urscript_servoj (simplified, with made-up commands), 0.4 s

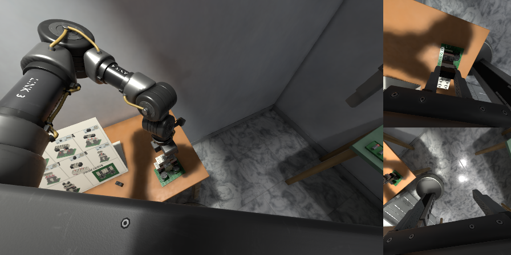R joints 159 47 -128 126 -81 44 147, 371 -351 521, 0 0 -100, 18 -98 0, 110. L joints 92 15 -114 128 -70 -13 -31, 364 127 169, 0 0 -100, -78 -62 0, 30. Torso joints 834. Camera 121 7 738, 55 6 -83, 10 -99 0
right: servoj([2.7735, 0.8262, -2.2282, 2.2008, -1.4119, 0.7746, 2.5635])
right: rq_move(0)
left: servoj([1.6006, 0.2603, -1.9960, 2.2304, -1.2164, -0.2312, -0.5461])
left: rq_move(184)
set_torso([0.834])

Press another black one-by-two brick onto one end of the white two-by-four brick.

right: servoj([2.7705, 0.8238, -2.2291, 2.1968, -1.4113, 0.7735, 2.5615])
left: servoj([1.5812, 0.2624, -2.0041, 2.2084, -1.2112, -0.2449, -0.5690])
left: rq_move(254)
